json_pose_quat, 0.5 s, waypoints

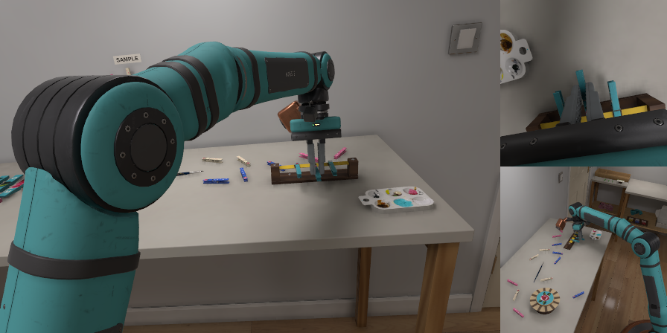R 843 -155 54, -23 -8 -97, -32 95 0, 9. Camera 130 -291 386, 84 36 -40, 36 -93 -9
{"arm": {"position": [0.843, -0.155, 0.054], "rotation": [0.121, 0.162, -0.979, 0.021], "gripper": 0.009}}

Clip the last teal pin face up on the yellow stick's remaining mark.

{"arm": {"position": [0.853, -0.151, 0.054], "rotation": [0.122, 0.162, -0.979, 0.021], "gripper": 0.000}}
